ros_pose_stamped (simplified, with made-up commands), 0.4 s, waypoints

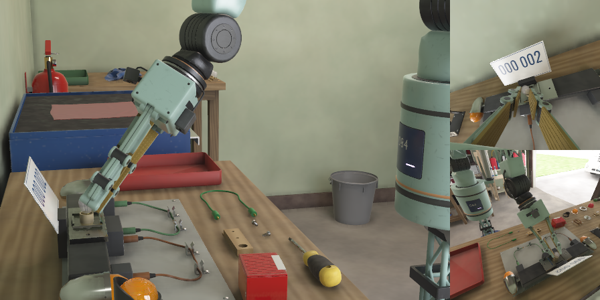R 886 345 103, 62 24 -75, -20 -87 -45, 23. Camera 909 1420 434, -21 -95 -23, -98 22 0
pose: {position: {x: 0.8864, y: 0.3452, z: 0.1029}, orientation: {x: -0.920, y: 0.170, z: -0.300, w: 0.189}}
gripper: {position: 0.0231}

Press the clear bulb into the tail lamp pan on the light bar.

pose: {position: {x: 0.8863, y: 0.3454, z: 0.1029}, orientation: {x: -0.919, y: 0.170, z: -0.300, w: 0.189}}
gripper: {position: 0.0381}
